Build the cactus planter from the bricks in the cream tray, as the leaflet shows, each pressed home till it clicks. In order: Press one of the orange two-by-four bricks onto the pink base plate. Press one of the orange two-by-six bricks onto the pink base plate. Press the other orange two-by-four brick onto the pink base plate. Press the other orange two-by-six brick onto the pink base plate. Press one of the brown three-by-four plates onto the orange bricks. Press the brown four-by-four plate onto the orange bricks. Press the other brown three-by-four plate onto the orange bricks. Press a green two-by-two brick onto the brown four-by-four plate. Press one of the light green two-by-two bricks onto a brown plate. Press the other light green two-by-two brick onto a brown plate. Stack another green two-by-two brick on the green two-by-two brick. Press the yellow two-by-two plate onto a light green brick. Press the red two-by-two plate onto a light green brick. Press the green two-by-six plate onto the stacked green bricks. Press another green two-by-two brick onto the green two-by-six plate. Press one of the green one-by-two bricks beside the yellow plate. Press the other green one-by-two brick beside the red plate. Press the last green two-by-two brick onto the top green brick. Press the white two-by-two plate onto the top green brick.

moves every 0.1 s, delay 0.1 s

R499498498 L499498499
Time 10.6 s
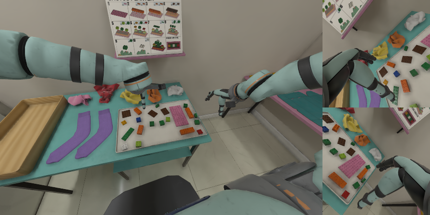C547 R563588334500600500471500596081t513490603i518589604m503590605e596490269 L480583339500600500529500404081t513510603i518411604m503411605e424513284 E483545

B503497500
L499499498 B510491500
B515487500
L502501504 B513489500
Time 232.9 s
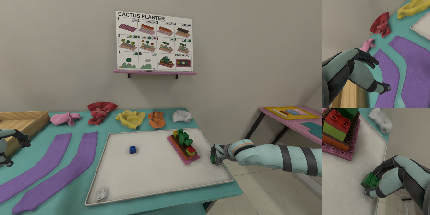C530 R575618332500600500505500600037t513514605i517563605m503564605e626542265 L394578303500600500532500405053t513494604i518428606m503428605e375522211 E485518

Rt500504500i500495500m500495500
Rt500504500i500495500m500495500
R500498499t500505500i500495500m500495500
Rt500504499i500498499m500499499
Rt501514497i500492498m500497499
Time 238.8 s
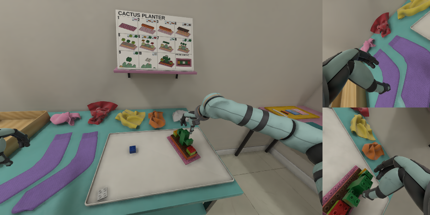C530 R538587351500600500455500589047t512504606i516577607m504551596e611550289 L394577302500600500532500405053t513494604i518428606m503428605e375522210 E485518

Rm501491474
hold
Rm500499496
Rm500500498
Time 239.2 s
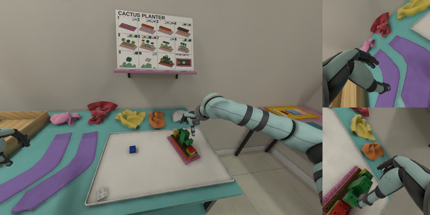C530 R538587351500600500455500589059t512490603i513587604m505536564e611550289 L394577302500600500532500405053t513494604i518428606m503428605e375522211 E485518

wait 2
R495499496500497500500t500504501i500499500
R488499491500494500500t500509500i500494500
R477498485500488500500t500512496i500488493
R467498478500483500500t500513489i500489491
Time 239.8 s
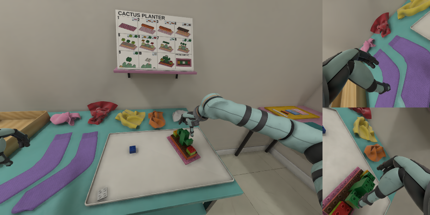C530 R535587349500600500451500587055t513493604i513585605m505537562e610550290 L394577302500600500532500405053t513494604i518428606m503428605e375522211 E485518

R458500472500479500500t500512487i500489486
R454502469500476500500t500510490i500491491
R452505468500475501500t500502499i500498500
R451510468500475501500t500510498i501492498m500500498
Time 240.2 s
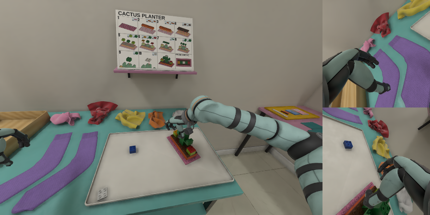C530 R518588338501600501427500569031t513509593i513569593m505537562e603553296 L394577302500600500532500405053t513494604i518428606m503428605e376522211 E485518

R451514468500475500500t500502499i500498499m501500500
R452516467499475500500i500499497m500500501
R452517467499475501500t500500499i500500499m500500501
R451517468500475501500
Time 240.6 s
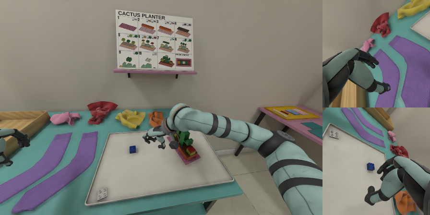C530 R496594324501600500407501537024t513514591i513565592m506537562e589561304 L394577302500600500532500405053t513494604i518428606m503428605e376521210 E485518

R451517468500476501500i500499500
R452517468500476501500
R452517468500475501500
R453517468500476501500
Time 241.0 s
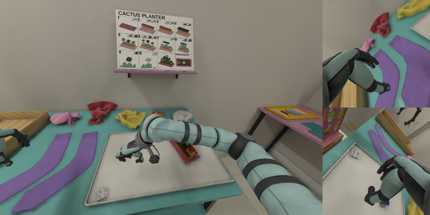C530 R474602311500600500400500500023t513514591i513564591m505537562e569569308 L394577302500600500532500405053t513494604i518428606m503428605e376522210 E485518

R458516471500478501500
R464514476500481501500
R474511483500487501500
R485506489500492501500
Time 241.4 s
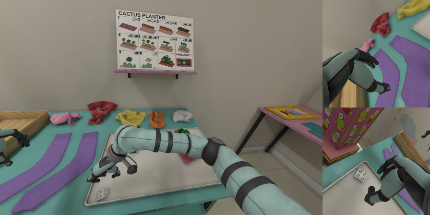C530 R455609298500600500406500466023t513514591i513564591m505537562e549575307 L394577302500600500532500405053t513494604i518428606m503428605e376522210 E485518

R495502495
hold
hold
hold
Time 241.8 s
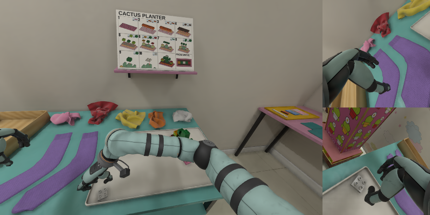C530 R451612296500600500409500459023t513514591i513564591m505537562e544577305 L395577302500600500532500405053t513494604i518428606m503428605e376521211 E485518

hold
hold
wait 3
R506508496501500499500
R510517493
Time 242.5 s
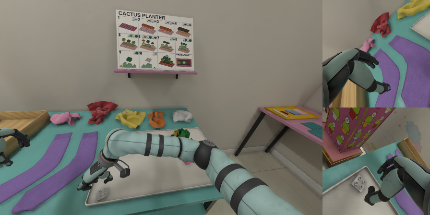C530 R451612296500600500409500459023t513514591i513564591m505537562e544577305 L395577302500600500532500405053t513494604i518428606m503428605e376522211 E485518

R508521495
R504521498
R501516499
R500509499
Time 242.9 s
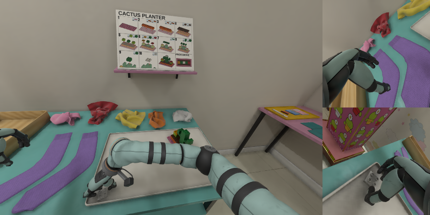C530 R454622294500600501409501459023t513514591i513564591m505537562e546582304 L395577302500600500532500405053t513494604i518428606m503428605e376521211 E485518

R501505499
R502503500
R502503500t501500500
hold
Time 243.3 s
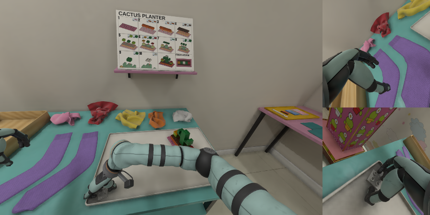C530 R453624294500600500409500460023t513515590i513565591m505537562e546584303 L394577302500600500532500405053t513494604i518428606m503428605e376522211 E485518

hold
Rt501504500i500496501
hold
hold
Ri501496501
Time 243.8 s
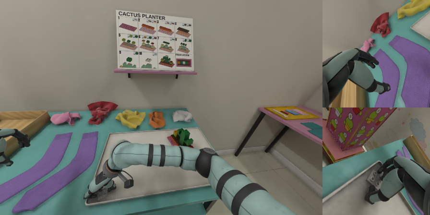C530 R453624294500600500409500460021t513517590i514564590m505537562e546584303 L394577302500600500532500405053t513494604i518428606m503428605e376522211 E485518

Ri500496501
hold
Rt500497500
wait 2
R503502500t500499500i500500501
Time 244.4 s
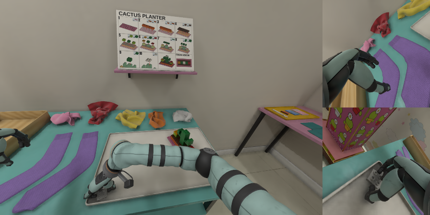C530 R453624294500600500409500460021t514517590i514563591m505537562e546584303 L395577302500600500532500405053t513494604i518428606m503428605e376521211 E485518

Rt500506499i500495499m500500499
Rt501512497i502489497m500500497
Rt501516496i502485495
Rm500500497
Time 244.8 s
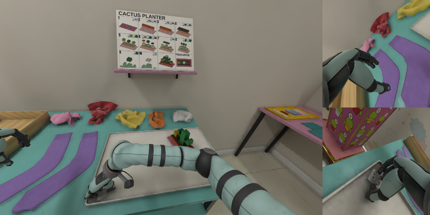C530 R453624294500600500409500460016t514520589i514560590m505537561e546584303 L395577302500600500532500405053t513494604i518428606m503428605e376521211 E485518

Ri502487496m500500497
Rt502513496
R501500500m500500497
R501498500
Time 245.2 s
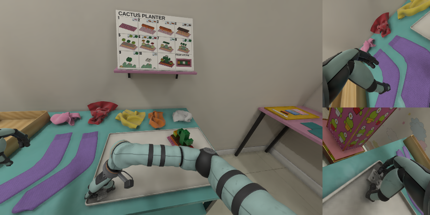C530 R453624294500600501409501460016t514520590i514560590m505537557e546584303 L394577302500600500532500405053t513494604i518428606m503428605e376522211 E485518

R501495500
R501491499t501513495m500500498
R502490499
R502491499
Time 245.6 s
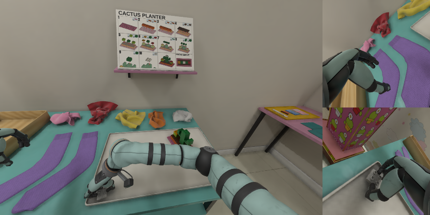C530 R453622294501600501409501459015t514520590i514560591m505537555e546583303 L395577302500600500532500405053t513494604i518428606m503428605e376521210 E485518

R502489500500501500500i502487495m500501498
R505485502500502500500
R512481507500506500500
R523479514500512500500
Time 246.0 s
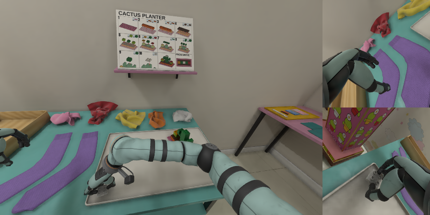C530 R455617295501600501408501462016t514520590i514560591m505538553e547580305 L395577302500600500532500405053t513494604i518428606m503428605e376521210 E485518

R534478522500517500500e537490505
R544477528500521500500
R549478531500524500500
R551478533500526500500
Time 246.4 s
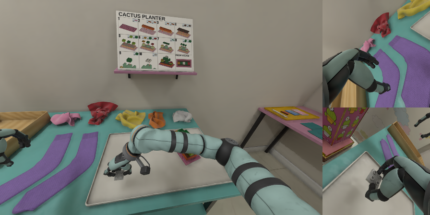C530 R471608306500600501401500489016t514520590i514560591m505538553e563575307 L394578302500600500532500405053t513494604i518428606m503428605e376522211 E485518

R551478534499526500500
R551478533499526500500
R551478533500526499500
R551477533500526499500
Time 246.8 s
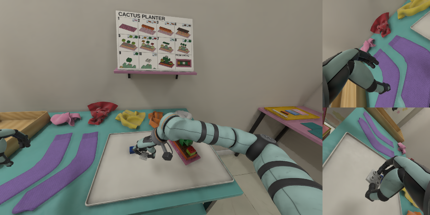C530 R492599320500600500404500528016t514520590i514560591m505538553e585566305 L394578302500600500532500405053t513494604i518428606m503428605e376522211 E485518

R551478533500526499500
R551480534500526499500
R551484534500526500500
R551490534500526500500
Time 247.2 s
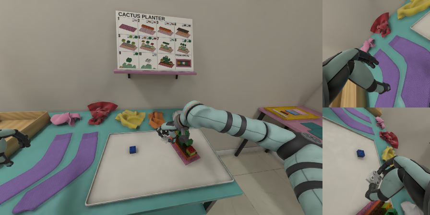C530 R514590335500600500422500563016t514520590i514560591m505538553e601556298 L394578302500600500532500405053t513494604i518428606m503428605e376522211 E485518

R548496531500525499500
R543501528500523499500
R534504522500517499500
R522504514501511499500
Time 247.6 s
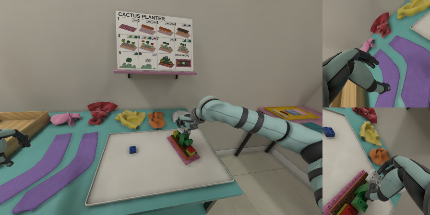C530 R534589349500600499449501586016t514520590i514560591m505538553e609551291 L394578303500600500532500405053t513494604i518428606m503428605e375522211 E485518

R512503507501507499500
R505501502
hold
hold
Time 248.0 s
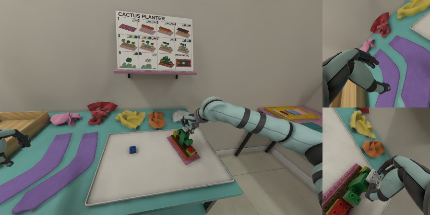C530 R539591352501600500457501590016t514520590i514560591m505538553e611551289 L394578302500600500532500405053t513494604i518428606m503428605e375522211 E485518

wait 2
R499498499
R499498498
R499499498
hold
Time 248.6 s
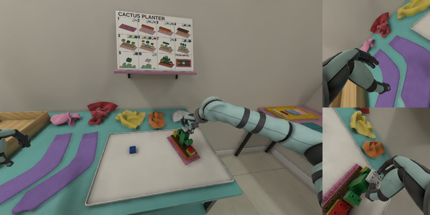C530 R538591351501600500457501590016t514520590i514560591m505538553e611551290 L394578302500600500532500405053t513494604i518428606m503428605e376522211 E485518

hold
hold
R502502498499499500500
R502506497498498500500
R502506498
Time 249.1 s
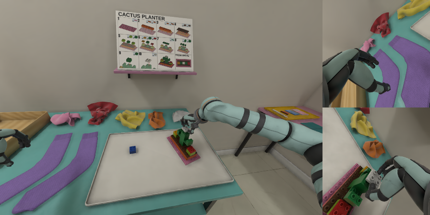C530 R539591351501600499456501590016t514520590i514560591m505538553e611551290 L394578302500600500532500405053t513494604i518428606m503428605e376522211 E485518

R501504499
R501502498
R501500498
R501499499
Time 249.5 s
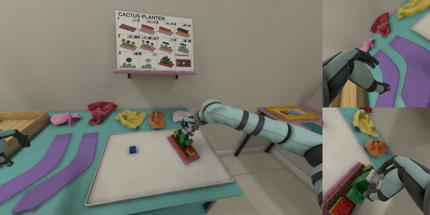C530 R539594351501600498455502589016t514520590i514560591m505538553e611552289 L394578302500600500532500405053t513494604i518428606m503428605e375522211 E485518

R500499500
R499499500
R499500499
hold
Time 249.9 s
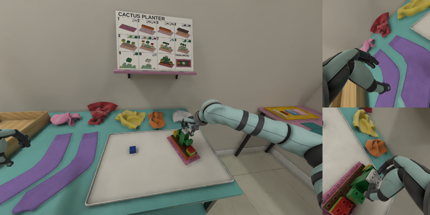C530 R539594351501600498455502589016t514520590i514560591m505538553e611552289 L394578303500600500532500405053t513494604i518428606m503428605e375522211 E485518

R500500497
R501501498
R501503499
R501505499500500499500
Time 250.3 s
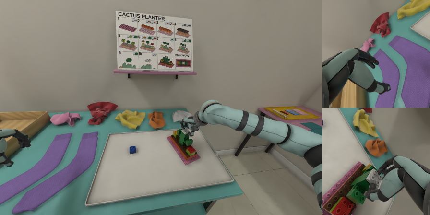C530 R539594351501600498455502589016t514521590i514560591m505538553e611552289 L394578303500600500532500405053t513494604i518428606m503428605e375522211 E485518

R501507499
R500506499t500514495i503486495
hold
R501504499
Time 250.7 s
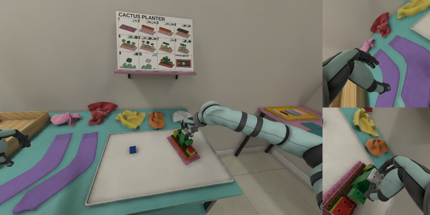C530 R539596351502600499455502589015t514521589i514559589m505538553e611553290 L394578303500600500532500405053t513494604i518428606m503428605e376522211 E485518

hold
Rt500510497i500490498
R500501499t500504499i500496499
R500498499t500499500i500500501
R501497499t500499500i501501500
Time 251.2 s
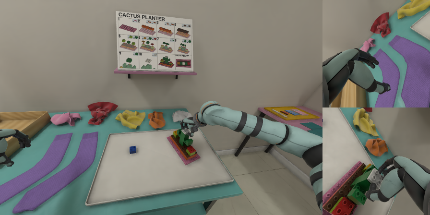C530 R539596351502600498455502589015t513521589i515559589m505538553e611553290 L394578303500600500532500405053t513494604i518428606m503428605e376522211 E485518

R501496500t500498500i501501500
R500495499t499497500i500501499
R500493499t499494501i499505500m500500501
R500486499501500501500t498493501i498506501m500499505
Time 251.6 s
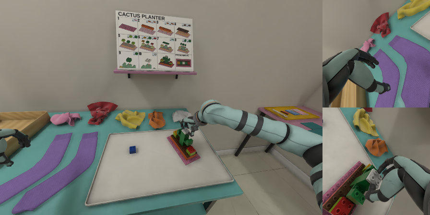C530 R539594351502600498455503589018t514519590i515561590m505538553e611552289 L394578302500600500532500405053t513494604i518428606m503428605e375522211 E485518

R501481498502500501500t500495501m500498506
R501486498i499502501m500499506
Rm500500505
hold
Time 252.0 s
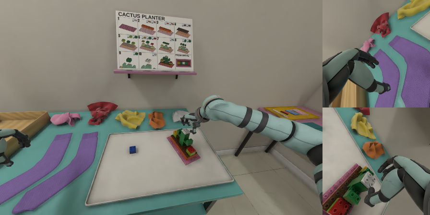C530 R539589351501600500455501589027t513512591i514567591m505536558e611550289 L394578302500600500532500405053t513494604i518428606m503428605e375522211 E485518

hold
Rm500500501
R500499499t500503500i500498501m500500501
R500500499t501509500i500492501
R500501500500500501500t501512500i501488501
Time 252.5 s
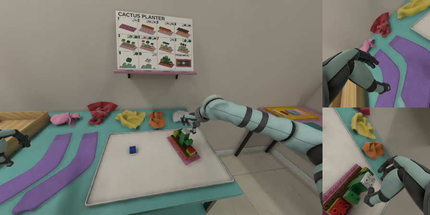C530 R539589351501600500455501589026t513512591i514567591m505536562e611550289 L394578302500600500532500405053t513494604i518428606m503428605e375522211 E485518

R500501500i501488500
R500500499i501495500
R500500499i501496500
R500500499t500503500
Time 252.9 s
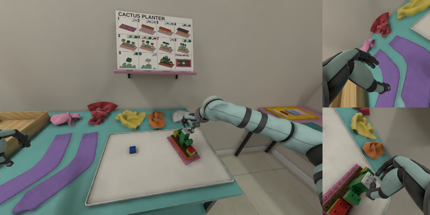C530 R539590351500600500455500589009t514524591i514555592m505536562e611551289 L394578302500600500532500405053t513494604i518428606m503428605e375522211 E485518

R500500499t500498498i501493497m500500499
Rt500498500i500499500m500500501
R501500500t501501500i500499500m500500501
Rt501507498i501494498m500500499
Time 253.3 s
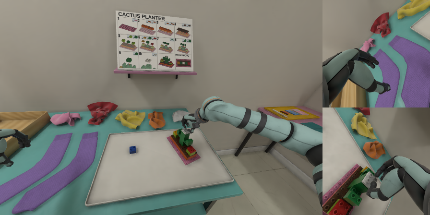C530 R539590351500600500455500589007t514524590i515550590m505536562e611551289 L394578302500600500532500405053t513494604i518428606m503428605e376522211 E485518

R500502499t500501500i499501500m500500499
R500504499t500502499i500499499
R500506499t500499501i499504501m500500501
R500506499i500502501
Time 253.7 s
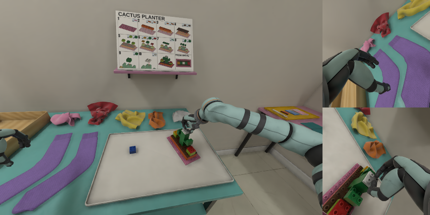C530 R539592351500600500455500589003t515527590i515550591m505536562e611552289 L394578302500600500532500405053t513494604i518428606m503428605e376522211 E485518

R501508499
R501509499t500499502i499502502
R501509499500500500500t500498503i499502502
R501510500i499503502
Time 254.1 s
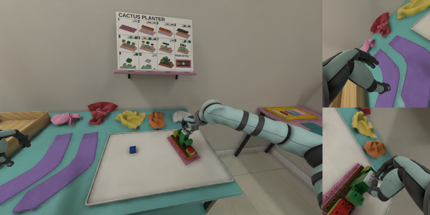C530 R539593352500600500455500589003t514528588i515551590m505536563e611553290 L394578303500600500532500405053t513494604i518428606m503428605e376522212 E485518

Rt501497504i499503503
hold
Rt501496505
Ri499503504
R501509500t501495505i499504504
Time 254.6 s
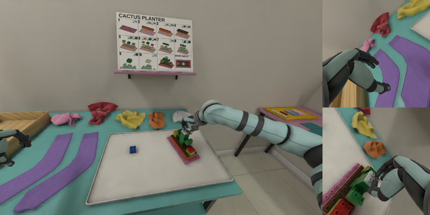C530 R538593352500600501455499589002t514529588i515551590m505536563e611553291 L394578303500600500532500405053t513494604i518428606m503428605e376522213 E485518

R501504500t502495506
R501499500
R501496500t502494505i499505503
R501494499
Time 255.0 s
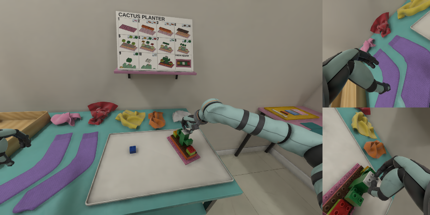C530 R538592352500600500455500589004t515528591i515553593m505536563e611552290 L394578303500600500532500405053t513494604i518428606m503428605e376521212 E485518

Ri500500499
Rt500498500i501498498
Rt499502497i501497498
Rt499504497i500498499
